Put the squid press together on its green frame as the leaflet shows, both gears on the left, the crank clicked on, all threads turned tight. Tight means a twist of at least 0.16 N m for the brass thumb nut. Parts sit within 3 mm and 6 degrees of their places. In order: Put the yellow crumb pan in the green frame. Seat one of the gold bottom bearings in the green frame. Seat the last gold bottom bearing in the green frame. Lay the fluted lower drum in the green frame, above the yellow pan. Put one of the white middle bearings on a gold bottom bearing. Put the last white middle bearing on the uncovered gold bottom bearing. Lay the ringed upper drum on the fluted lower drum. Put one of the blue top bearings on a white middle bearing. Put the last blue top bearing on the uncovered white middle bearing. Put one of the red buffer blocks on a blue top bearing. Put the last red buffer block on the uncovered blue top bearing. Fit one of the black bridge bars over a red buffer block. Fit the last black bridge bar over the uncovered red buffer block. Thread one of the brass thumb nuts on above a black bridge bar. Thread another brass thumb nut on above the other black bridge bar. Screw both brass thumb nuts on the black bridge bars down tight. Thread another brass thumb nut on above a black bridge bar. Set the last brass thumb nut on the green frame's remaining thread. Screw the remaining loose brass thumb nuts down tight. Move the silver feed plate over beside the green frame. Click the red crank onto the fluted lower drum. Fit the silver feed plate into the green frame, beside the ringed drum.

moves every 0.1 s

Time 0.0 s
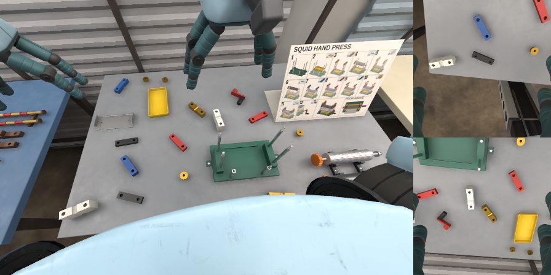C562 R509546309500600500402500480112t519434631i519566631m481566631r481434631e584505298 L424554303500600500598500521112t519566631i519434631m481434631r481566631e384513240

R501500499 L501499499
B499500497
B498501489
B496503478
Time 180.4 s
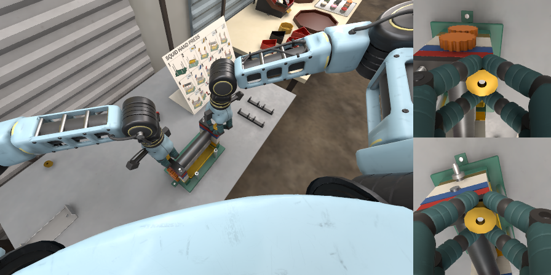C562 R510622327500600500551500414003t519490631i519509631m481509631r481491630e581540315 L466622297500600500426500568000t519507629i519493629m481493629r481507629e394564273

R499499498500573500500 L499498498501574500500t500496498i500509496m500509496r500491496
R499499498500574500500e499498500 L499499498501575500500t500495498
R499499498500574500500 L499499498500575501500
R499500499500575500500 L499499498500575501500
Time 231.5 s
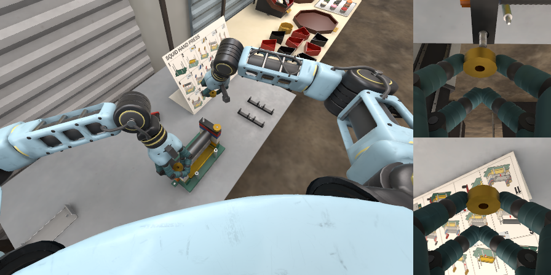C562 R506616367484590540407500463022t519482630i519520630m481502628r481492629e584566312 L482615285534590473562500578021t518517630i519479631m481495630r481505630e393568271

hold
hold
hold
hold
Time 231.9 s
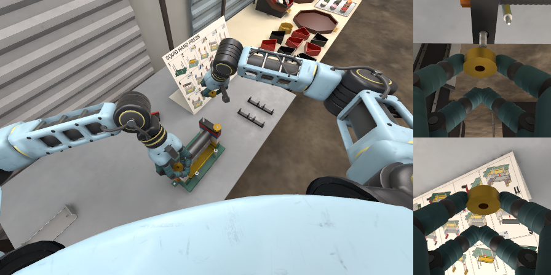C562 R506616367484590540407500463022t519482630i519520630m481502628r481492629e584566312 L482615285534590473562500578021t518517630i519479631m481495630r481505630e393568271

R496498487
R491496474
R485493456
R480491444
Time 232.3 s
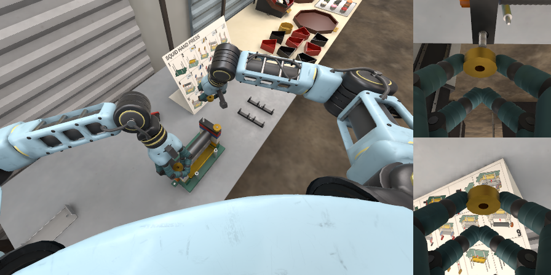C562 R502615358484590541407500463022t519482630i519520630m481502628r481492629e584567312 L482615285534590473562501578021t518517630i519479631m481495630r481505630e393568270

R480494444
R483498452
R489501469
hold
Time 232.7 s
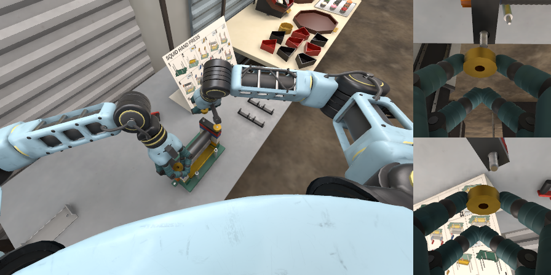C562 R497614345484590541407500463022t519482630i519520630m481502628r481492629e582568312 L482615285534590473562500578021t518517630i519479631m481495630r481505630e393568271

R498500493
hold
hold
hold
R500501492501499500500 L502502500
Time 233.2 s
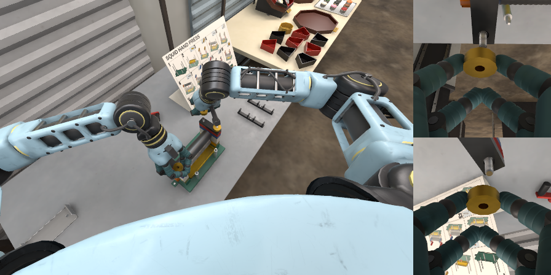C562 R497614344484590540407500463022t519482630i519520630m481502628r481492629e581568312 L482615285534590473562500578021t518517630i519479631m481495630r481505630e393568271

R500504487 L503506501
R500508487 L503509500
R500512491 L502511499
R500514495 L501511499
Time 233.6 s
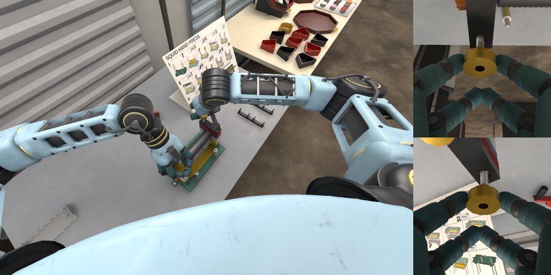C562 R497617341484590541407500463022t519482630i519520630m481502628r481492629e582570312 L482617286534590472562501578021t518517630i519479631m481495630r481505630e394569271

R500514497 L500511500
R500510498 L501508499
hold
hold
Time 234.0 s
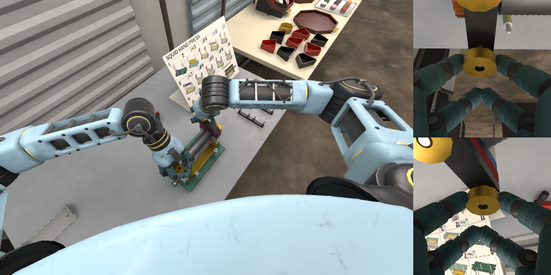C562 R497620340484590541407500462021t519482630i519520630m481502628r481492629e582571311 L482620286534590472562501578021t519516630i519479631m481495630r481505630e394570271

hold
L501499499
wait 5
Rm500472478r500530478 Lm500531476r500469476
Rm500473478r500529478 Lm500530476r500470476
Rt499521491i500465480m500474479r500528480 Lt500479491i500538477m500529477r500472477
Rt500511497i500482493m500488492r500513493 Lt500490496i500520492m500513491r500487491
Rt500499500i500501500m500504500r500496500 Lt500501500i500499500m500496500r500504500
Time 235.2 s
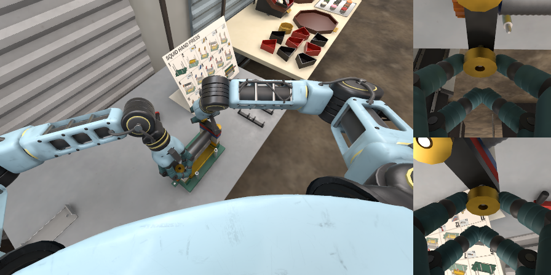C562 R497620340484590541407500462022t519482630i519520630m481502628r481492629e582571311 L482620286534590472562501578021t519517630i519479631m481495629r481505629e394570271

Rt500498500i500502500m500506500r500493500 Lt500502500i500498500m500493501r500506501
Rt500496499i500504500m500508500r500492500 Lt500504500i500496500m500492501r500508501
Rt500490500i500510500m500520502r500483501 L500500499t500512500i500489500m500480501r500520501
Rt500489501i500511501m500521503r500484502 Lt500512501i500488500m500481501r500519501
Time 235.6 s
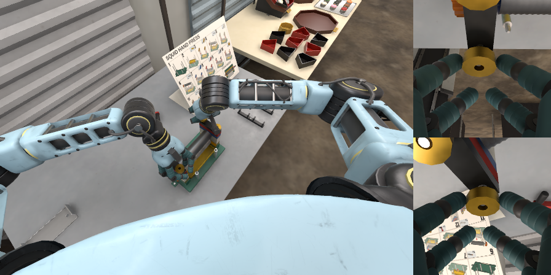C562 R497621340484590541407500462031t519477630i519524630m481511629r481484629e582571311 L482620286534590473562500578032t519522630i519474631m481486630r481514630e394570271

Rt500494501i500506501m500518502 Lt500506501i500493500
Rt500500501i500499500m500510501 Li500501500
R501495497i500497500 L499495500t500498500i500505500
R503487494t500501500i500499500m500501500 L496487503i500501500m500499500
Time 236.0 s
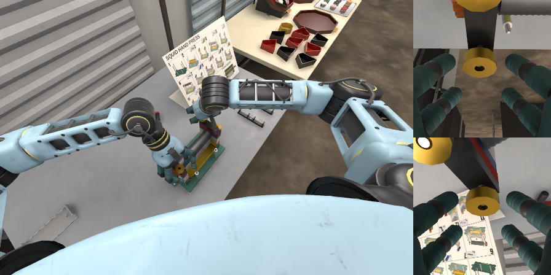C562 R497620340484590541407500462041t519471631i519529631m481528631r481472631e582571311 L482620286534590473562500578043t519528631i519469631m481472631r481528631e394570271

R504482491500492496500t500503499i500496499m500496499r500504499 L495483504498492504500t500498500i500501500m500501500r500499500
R504481491500480489500t500508498i500488498m500487498r500513498 L494482504496479511500t500493498i500510498m500511498r500490498
R503486493499465482500t500504499i500494499m500495499r500505499 L496486503494464517500t500498500i500504500m500502500r500498500
R501490496498453478500t500511497i500484496m500484496r500516496 L498490501493452522500t500491498i500514497m500513497r500487497
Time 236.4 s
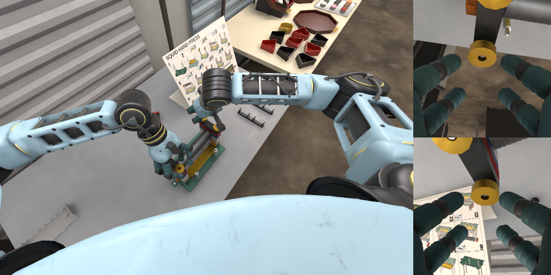C562 R498615338485591538416508446028t519477630i519522630m481521630r481479630e582568312 L480615288530592475546508588032t519524630i519475630m481477630r481524630e393567272

R501494498496446476500t500498501i500504501m500505501r500496501 L499494500493444523500t500502501i500499501m500499501r500501501
R500496499496442477500i500505502m500505502 L500496499495440523500t500501501i500499501
R500497499495440478500 L500497499497438522500i500497502r500504502
R499498499494439480500t500499501i500503501r500497501 L500498498499437520500t500500501i500500501m500498501r500501501
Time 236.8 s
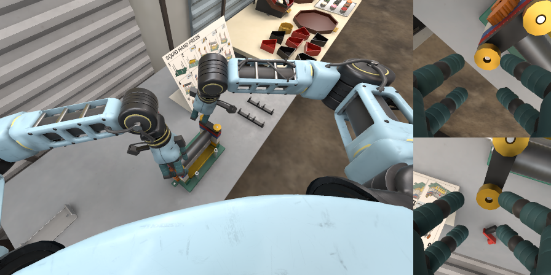C562 R498614337490596526468521408031t519476631i519523631m481523631r481477630e579562315 L480613288518597485480518596032t519524631i519476631m481477631r481523631e396564276

R499499499493438482500m500501500 L500500498501436518500t500497499i500504499m500504499r500496499
R499500499493438485500i500499500m500499500 L500501498503436517500t500499500i500501500m500501500r500499500
R499501500492438487500t500503499i500496499m500495499r500503499 L500502498504442514500e515496513
R499501500491438489500t500501500i500499500m500499500r500501500 L501502498504451511500
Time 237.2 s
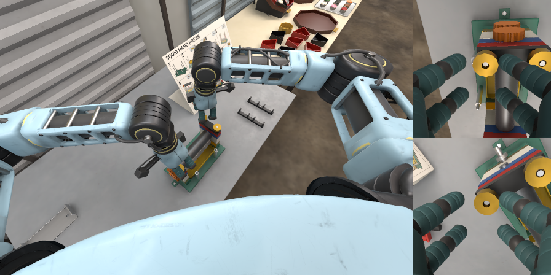C562 R498614337494599514529515406031t519476631i519524631m481524631r481477631e576559317 L479614288507600495425509566028t519523631i519478631m481479631r481522630e401563280

R499501501492443491500 L501501498504465507500m500499500
R499501500492451494500r500499501 L500501499
R499501500494465497500e493496502 L500500499501491501500r500501500
R499501499497480499500
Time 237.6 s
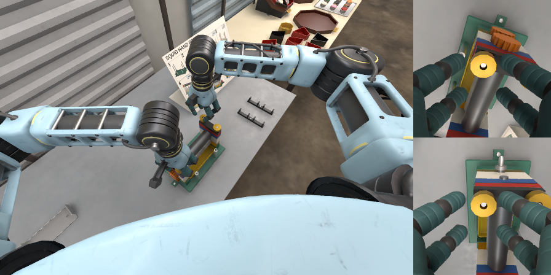C562 R497615337500600501582501443029t519477631i519522631m481522631r481477631e571558318 L479614288500600500406500534030t519523631i519477631m481478631r481522631e404562282

R500500499
R500499499500497500500
hold
hold
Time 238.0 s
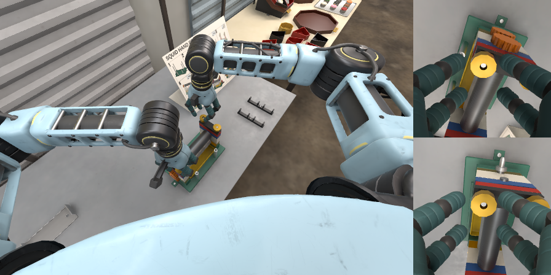C562 R497615337500600500586500450029t519477631i519522631m481522631r481477631e571557318 L479614288500600500405500533030t519523631i519477631m481477631r481523631e404563282

hold
R501508498 L499508498
R502515498500501499500t500501500m500499500r500501500 L498516498501500500500t500499500i500501500
R502520498t500504499i500495499m500494499r500506499 L498522498t500496499i500506498m500505499r500495499
R501520498t500501500i500501500m500499500r500501500 L499522498t500498500i500502500m500502500r500498500
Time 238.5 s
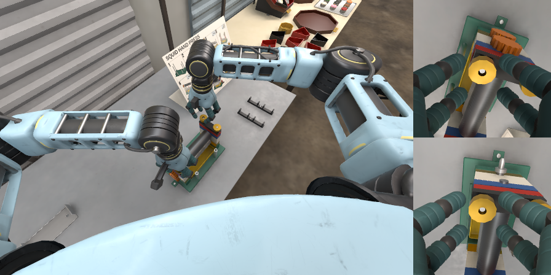C562 R498618337501600500586499449027t519478631i519522631m481521631r481478631e571558318 L479618288500600500405500533028t519522631i519478631m481478631r481523631e403564281

R500514498t500504499i500495499m500495499r500506499 L500515499t500497499i500505499m500504499r500495499
Rt500499500i500500501m500502500r500499500 L500508499t500500501i500499501m500499501r500500501
R500503499
Rt500505501i500496501m500496501r500504501 Lt500495501i500504501m500504501r500496501
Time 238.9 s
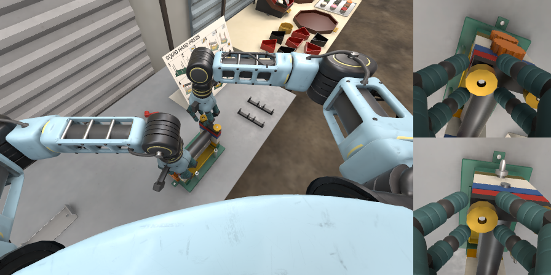C562 R498622337501600500586499449024t519480631i519520631m481520630r481480631e571560317 L479622288500600500405500533024t519521631i519480631m481479631r481520631e403566281

Rt500502500i500499500m500499500r500501500 Lm500510500r500490500
Rt500504499i500493498m500493498r500507498 Lt500493499i500505500m500507500r500494500
Rt500505500i500495500m500495500r500505500 Lt500493500i500506500m500505500r500494500
Rt500504500m500496500 Lt500497499i500504499m500502499r500497499
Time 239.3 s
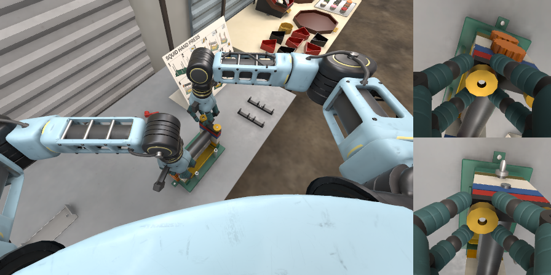C562 R498622337501600500586499449015t519484630i519515630m481515630r481485630e571560317 L479622288500600500405500533012t519513631i519485631m481487631r481513631e403566281

Rt500503501i500497501m500498501 Lt500495498i500509497m500507497r500492497
Rt500504500i500496500m500497500r500504500 Lt500498499i500503499m500503499r500497499
Rt500501500i500498499m500499500r500502499 Lt500495499i500507498m500506498r500494498
Rt500505498i500492497m500493498r500508497 Lt500496499i500506498m500505498r500494498
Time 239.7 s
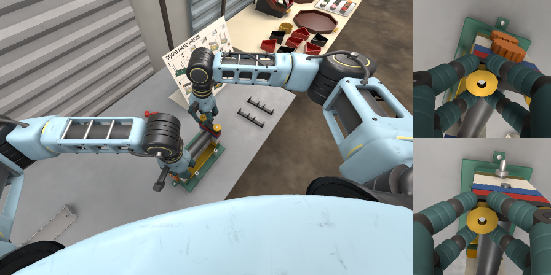C562 R498622337501600500586499449007t519488631i519512631m481513631r481488631e571560317 L479622288500600500405500533004t519510630i519490630m481490630r481509630e403566281

Rt500508497i500488495m500488496r500512495 Lt500495498i500507497m500507498r500493497
Rt500506498i500492497m500491497r500508497 Li500507497
hold
Ri500494498m500495498r500506498 Lr500494498
Lt500496499m500506498
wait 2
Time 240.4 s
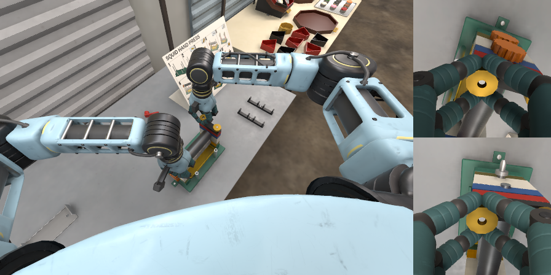C562 R498622337501600500586499449000t519493630i519507630m481508629r481492630e571560317 L479622288500600500405500533000t519507630i519492630m481493630r481507630e403566281

Lt499498499i500505498m500505498r500495498
R500499499500510500500 L500499499500510501500t499500500i500503499m500502499r500498499
R500499499500527500500 L500500499500527501500i500502500
R500499499500546500500 L500500499500546501500t500501500i500501500m500501500r500499500
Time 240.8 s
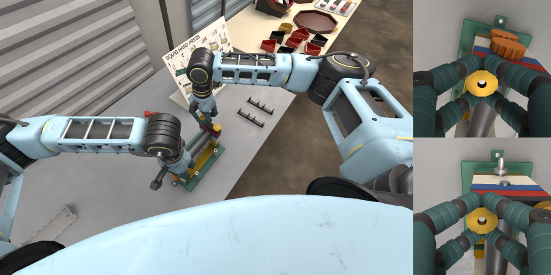C562 R498622337501600500576499435000t519492630i519507629m481508629r481493629e571561317 L479622288500600500412499548000t519507630i519491630m481492630r481508630e403566281

R500499499501560500500i500496498r500505498 L500500499500561500500i500501500m500500501r500499500
R500499499501568500500i500495498e501504499 L499500499500569500500m500499500
R500499499501572500500t500503499m500494498r500505498 L499500499500573500500t500501501i500501500m500499500r500499500
R500499499500574500500i500494498r500506498 L499500499500574501500i500499500r500501500e500485504
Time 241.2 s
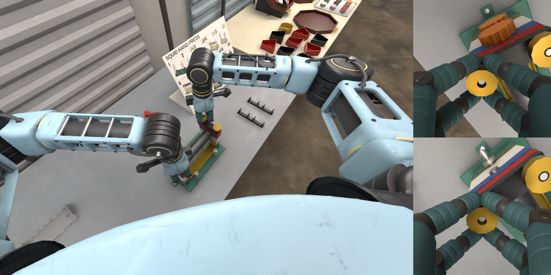C562 R498622337500600500512500401000t519492630i519507630m481508630r481493629e571562317 L479622288500600500469500595001t519508630i519491631m481492630r481508630e403562282

R500499499500574500500 L499500499500575501500i500500499r500501500
R500499499500575500500i500495498m500495498r500505498 L499500499500575501500i500501500
R500500499501574500500t500502500i500497499m500496499r500503499e499505499 L499500499500575500500i500501500m500499501
R500500499501574500500t500501500i500498499m500498499r500502499 L499500499500575500500
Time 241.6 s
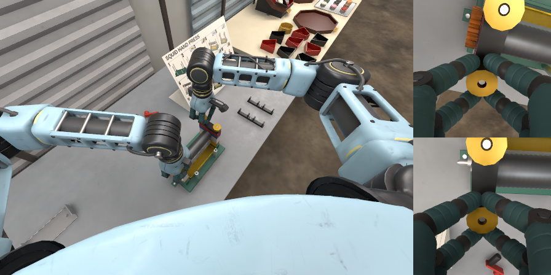C562 R497622337500600500434500425000t519493630i519506630m481508630r481493630e571564316 L479622288500600500550500586002t519509631i519490631m481492630r481509630e403558283

R500499499500574500500t499499501i500500499m500499500r500501500 L499500499500575500500
R500500499500575500500i500501500r500499500 L499500499500575501500t499501500
R500500499500575500500m500499500e499505499 L499500500500575501500
R500500499500574500500t500499500 L500500499500575501500
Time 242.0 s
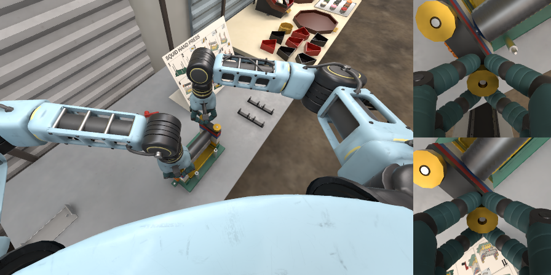C562 R498622337500600500400500498000t519492631i519507630m481509630r481492630e571566316 L479622288499600500598500520003t519510631i519491631m481492630r481510630e404555284

R500500499500574500500i500501500m500500501 L500500499500575500500
R500500499500574500500 L500500499499575500500e501487502
R500500499501574500500t500499500r500499500 L500500499499575500500m500499500
R500499499501574500500i500501501r500499501 L500500499500575500500
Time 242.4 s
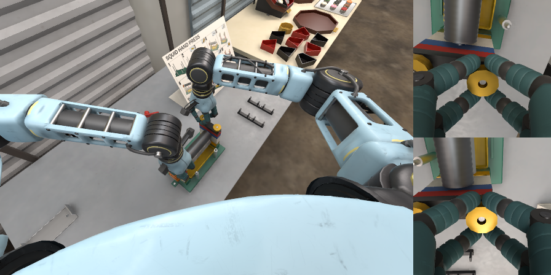C562 R498622337501600500431500572000t519491630i519508630m481509631r481492630e571569315 L479623288500600500580500440003t518510631i519491631m481492630r481510630e405551284

R500500499501574500500 L500500499500575500500
R500499499500575500500i500501501 L500500499500575500500
R500500498500575500500m500501499e498510497 L500500499500575500500t500499500r500498500
R500500498501574500500 L500500499500575500500
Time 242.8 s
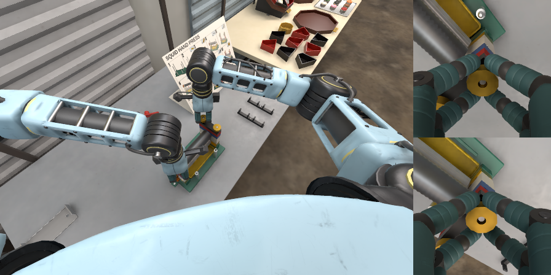C562 R498622337500600499508500600001t519491631i519508630m481509631r481492631e570572314 L479623288500600500509500400002t519509631i519491631m481491630r481510631e405548285

R500500498501574500500 L500500499500575501500m500501500
R500500499501574500500 L499500499500575501500m500501500
R500500499500574500500e497510496 L499500499500575501500m500499500
R500500499500572500500t500499500i500502500r500498500 L500500499499572501500t500501500i500500499r500500499
